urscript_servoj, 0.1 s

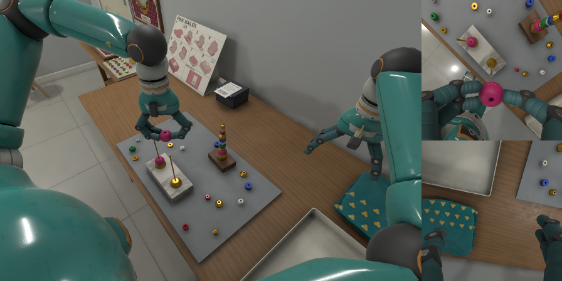R joints 117 71 -66 68 97 -107 -65, 595 -343 224, 0 1 -100, 0 100 1, 126, tips 0 -75 146, 12 74 147, -12 74 147. L joints 153 55 -95 109 -53 83 20, 393 40 244, 0 1 -100, 50 -87 -1, 25, tips 0 22 129, 12 -20 131, -12 -20 131. Torso joints 387. Base. Camera 135 -301 642, 56 43 -71, 59 -80 -2
servoj([2.0383, 1.2462, -1.1596, 1.1821, 1.6946, -1.8715, -1.1353]) # right
rq_move(0) # right
set_thumb([0.000, -0.075, 0.146]) # right
set_index([0.012, 0.074, 0.147]) # right
set_middle([-0.012, 0.074, 0.147]) # right
servoj([2.6769, 0.9582, -1.6608, 1.9063, -0.9179, 1.4429, 0.3438]) # left
rq_move(204) # left
set_thumb([0.000, 0.022, 0.129]) # left
set_index([0.012, -0.020, 0.131]) # left
set_middle([-0.012, -0.020, 0.131]) # left
set_torso([0.387])
set_base([0.000, 0.000, 0.0000])

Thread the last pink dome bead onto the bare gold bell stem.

servoj([2.0383, 1.2455, -1.1598, 1.1809, 1.6943, -1.8715, -1.1359]) # right
servoj([2.6632, 0.9564, -1.6660, 1.9217, -0.9334, 1.4250, 0.3529]) # left
rq_move(212) # left
set_thumb([0.000, 0.020, 0.129]) # left
set_index([0.012, -0.018, 0.130]) # left
set_middle([-0.012, -0.018, 0.130]) # left
